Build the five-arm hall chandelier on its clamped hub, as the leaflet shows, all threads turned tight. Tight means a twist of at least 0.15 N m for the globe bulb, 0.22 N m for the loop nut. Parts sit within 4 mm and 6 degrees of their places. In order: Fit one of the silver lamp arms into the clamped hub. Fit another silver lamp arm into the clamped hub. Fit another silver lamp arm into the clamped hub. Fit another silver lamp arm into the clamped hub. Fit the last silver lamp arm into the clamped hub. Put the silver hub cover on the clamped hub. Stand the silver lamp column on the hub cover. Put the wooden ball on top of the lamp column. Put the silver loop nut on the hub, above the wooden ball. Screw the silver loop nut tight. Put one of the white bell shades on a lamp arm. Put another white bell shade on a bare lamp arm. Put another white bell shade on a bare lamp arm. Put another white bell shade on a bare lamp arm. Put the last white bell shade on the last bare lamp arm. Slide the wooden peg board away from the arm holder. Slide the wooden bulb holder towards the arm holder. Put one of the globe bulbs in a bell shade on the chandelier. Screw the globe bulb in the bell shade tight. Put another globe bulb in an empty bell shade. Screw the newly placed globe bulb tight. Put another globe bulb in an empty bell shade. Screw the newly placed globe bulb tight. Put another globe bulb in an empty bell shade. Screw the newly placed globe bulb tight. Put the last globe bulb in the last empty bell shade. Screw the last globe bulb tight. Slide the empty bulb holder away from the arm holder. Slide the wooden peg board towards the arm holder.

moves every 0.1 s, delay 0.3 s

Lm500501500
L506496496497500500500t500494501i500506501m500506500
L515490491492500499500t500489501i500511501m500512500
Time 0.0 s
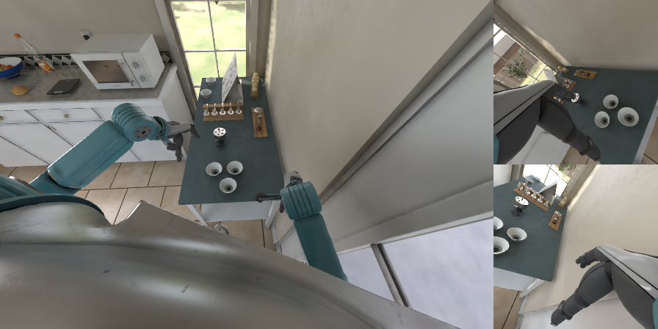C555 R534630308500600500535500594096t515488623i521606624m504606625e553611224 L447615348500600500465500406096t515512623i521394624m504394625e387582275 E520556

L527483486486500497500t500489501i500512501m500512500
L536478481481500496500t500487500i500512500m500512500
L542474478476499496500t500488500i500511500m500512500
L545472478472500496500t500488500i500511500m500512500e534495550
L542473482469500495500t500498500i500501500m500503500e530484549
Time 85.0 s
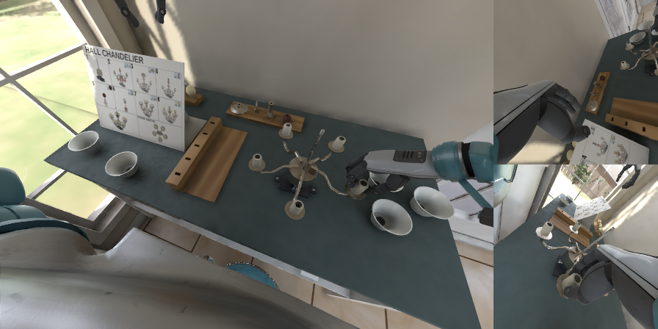C555 R567589294497600500421498561017t515528624i521562625m504559625e629546222 L444529369500600500417500444038t515480624i521426625m504426625e394519306 E520556

R499506501
hold
R499501500
hold
hold
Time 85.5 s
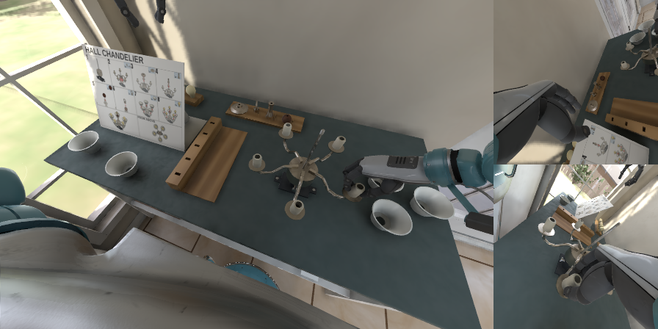C555 R567592294497600500421498561017t515528624i521561625m504559625e629547222 L444529369500600500417500444038t515480624i521426625m504426625e394519306 E520556

hold
Rt501508498i500496499m500499500
R499500501500501500500t500499500i500499500m500499500
Ri500501500m500501500
Rt500499500i500502500m500502500
Rt500499500i500503500m500503500
Rt500499500i500504500m500504500
Rt500493499i500509500m500512500
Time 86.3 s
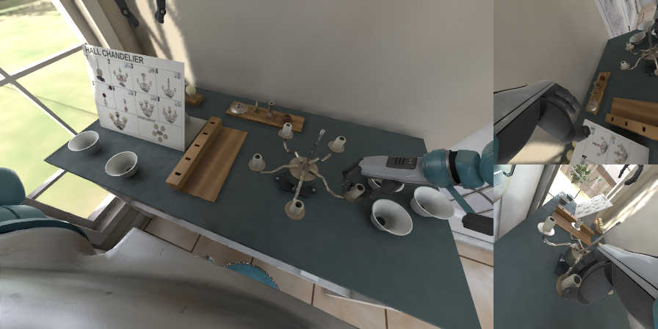C555 R567592294497600500422498562021t515525624i521562625m504560625e629547222 L444529369500600500417500444038t515480624i521426625m504426625e394519306 E520556

Rt500493499
Rt501494500
Rt501500500i500503500 Lt500501501i500499501
Lt500507502i499492502m500509495
Lt500518502i497480502m501524479
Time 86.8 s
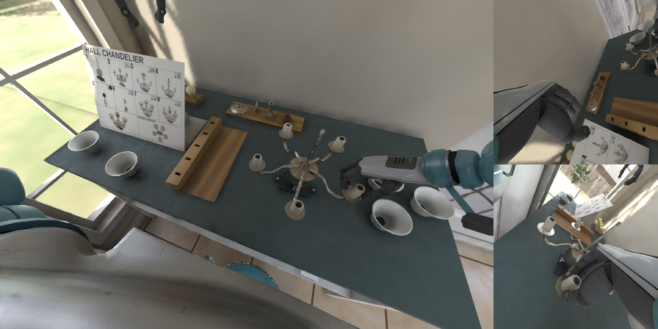C555 R567592294497600501421498562037t515519624i521571625m504571625e629547222 L444529369500600500417500444038t515480624i521426625m504426625e394519306 E520556

Lt500525500i495476500m502527464
Lt500525497i495478497m502520459
Lt500517497i496486496m501508473
Lm500501486
Lm500501493
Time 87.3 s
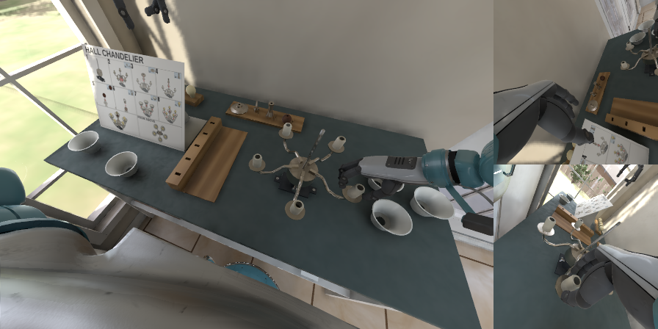C555 R567592294497600500421498562038t515520624i521573625m504573625e629547222 L444529369500600500417500444056t515500626i518405627m505452598e394519306 E520556

Li500498499
R500496500 L503504503500497499500t500496501i500506501
R500485500 L509512509499492497500t500490501i500512501e500502501
R501475500 L516521517498486494500t500485501i500511500e501505503
R502470500499501500500 L523529524498481492500t500487500e503508505
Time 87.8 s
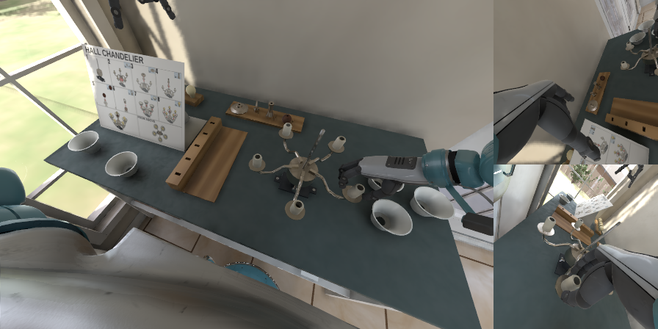C555 R567592294497600500421498562038t515520624i521573625m504573625e629547222 L445529369500600500417500444070t515512623i515397625m506457575e394519306 E520556

R512470501499507500500 L528535528498478491500t500489500i500506499e505510507
R531472503499518500500 L531538530497475490500t500488500i500510500
R548473504500527499500 L532540531497474489500t500495500i500505500m500500499
R556473504500531499500 L533540531497473489500t500499500i500501500m500499500
R558473504500533499500 L532541531497473490500t500497500i500503500
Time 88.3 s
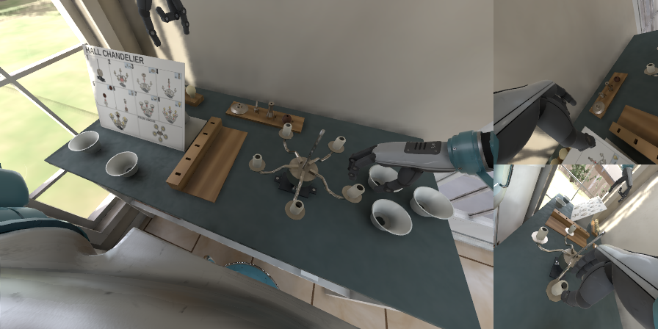C555 R571579294498600500426498567038t515520624i521573625m504573625e630541219 L456543380512599498439506421045t515494624i515412625m506457575e397524309 E520556

R559473504499533499500 L532541532498473490500t500495500i500506500m500500499
R559473504499533499500 L533541532498473489500t500499500i500501500m500501500
R558473505500533499500 L533541532498473489500t501500500i500501500e536512519
R556474505500532499500 L532541531497473489500t500499500m500500501e541512518
R553475504499530499500 L530543529497472489500
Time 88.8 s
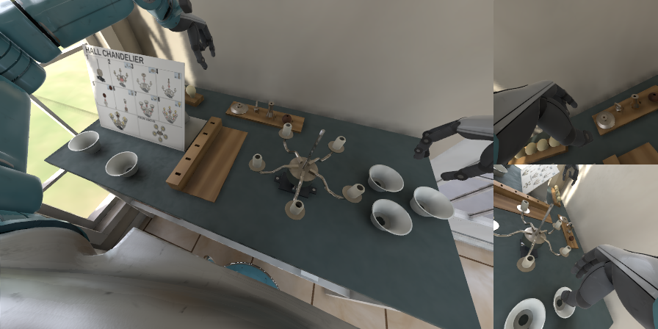C555 R603563297499600500481500598038t515520624i521573625m504573625e631536208 L475566399533594503489507401033t515487624i515421625m506456574e409530318 E520556

R545479504499525499500e500492506 L526548524498476491500
R535484503500519499500 L518554517499485495500
R522489502500513499500 L510555511500493498500
R510495501500506499500 L504550505
L501541501
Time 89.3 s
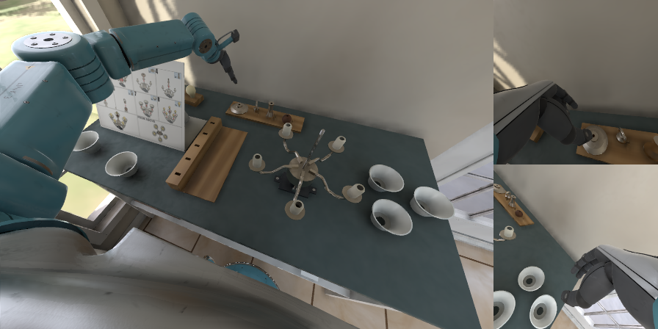C555 R629550298499600500530500595038t515520624i521573625m504573625e631532209 L490590412544589514531500405033t515486624i515420626m506457575e430540325 E520556

L500531500e509513498
L500520500
L500509500
hold
hold
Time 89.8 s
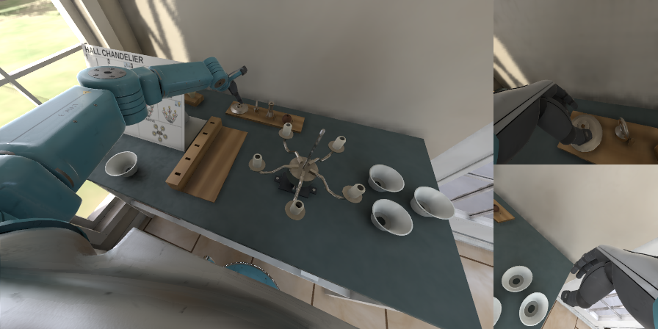C555 R632549299500600500535500594038t515520624i521573625m504573625e631531210 L491610413545588516532500405033t515486624i515420626m506457575e437550325 E520556

hold
hold
L500506500t500495500i500505500
L499513501
L500516500i500505500
L500514500t500496500i500506500
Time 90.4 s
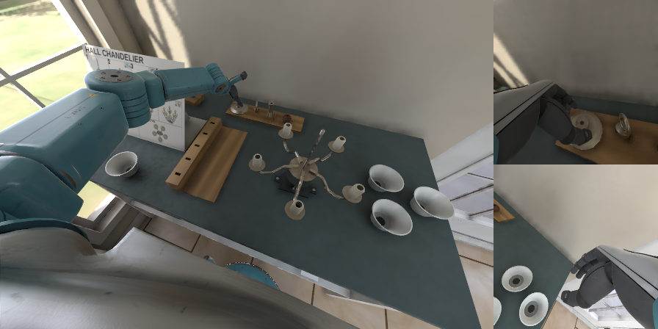C555 R632549299500600500535500594038t515520624i521573625m504573625e631531210 L491612413544588516533500405030t515484624i515422626m506457575e437551324 E520556

L500509500t500496500i500506500
Lt500496500i500506500
Lt500496500i500506500
Lt500496500i500506500
Lt500496500i500506500
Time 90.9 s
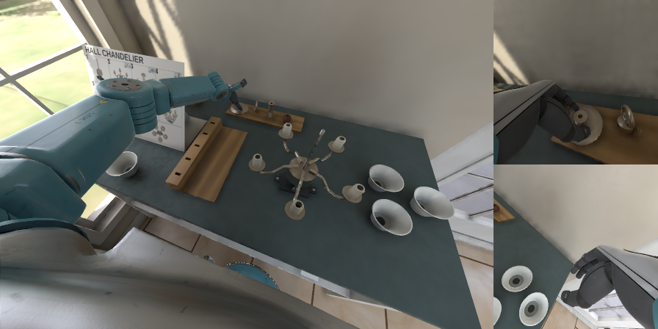C555 R632549299500600500535500594038t515520624i521573625m504573625e631531210 L491617413545588516533500405021t515479624i515429626m506457575e439554324 E520556

Lt499496500i500506500
Lt500495500i500502500
Lt500498500i500505499
Lt501492498i502510497m500500498
Lt501487496i502516495m500500497
Lt501484495i502517494m500500497
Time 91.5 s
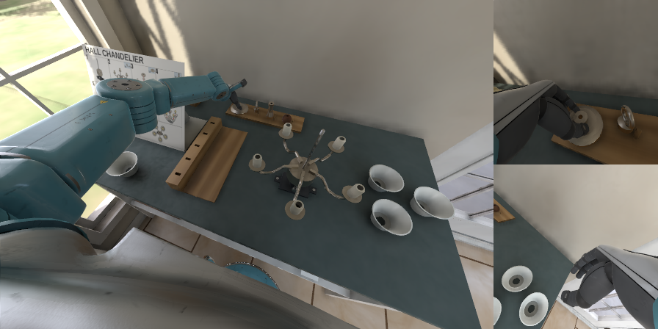C555 R632549299500600500535500594038t515520624i521573625m504573625e631531210 L491617413544588516533500405013t515474625i515435626m506457575e439554324 E520556

Lt501484495i502517494m500500497
Li503517495m500500497
L500494500t501484496m500500497
L500484500m500500497
L500475500
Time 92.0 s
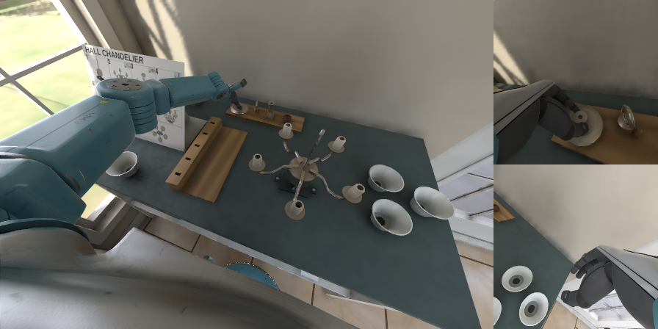C555 R632549299500600500535500594038t515520624i521573625m504573625e631531210 L491617413544588516533500405012t515473624i515437625m506456571e439554324 E520556

L500472499m500500497
L504471493500502500500
L510471481500505500500i502516495m500500497e480480500
L516471468500508500500
L521471458500510500500m500500497
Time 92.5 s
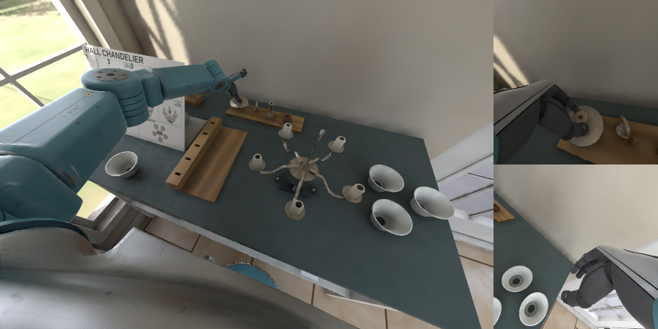C555 R632550299500600500535500594038t515520624i521573625m504573625e631531210 L491605412544588515532501405012t515474624i516437626m506456567e434548325 E520556

L524472453500511500500
L526472451499512500500
L526472451499512500500m500499499e487484497
L526472451499513500500e491483498
L525473451499513500500e496485499
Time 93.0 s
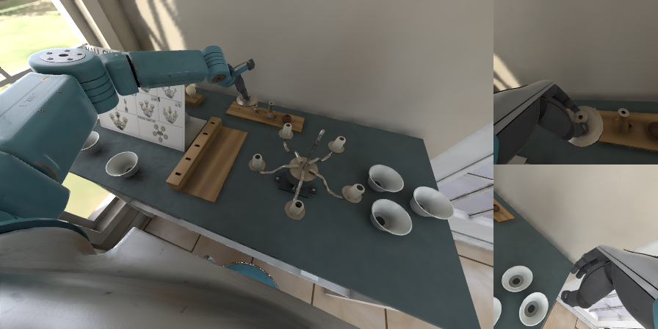C555 R632550299500600500535500594038t515520624i521573625m504573625e631532210 L502591391546588508515501401012t515473624i515437626m506456563e422540323 E520556

L525473451499512500500e498486499
L526472451499512500500
L527472451499512500500
L526472451500513500500
L525472451500513500500
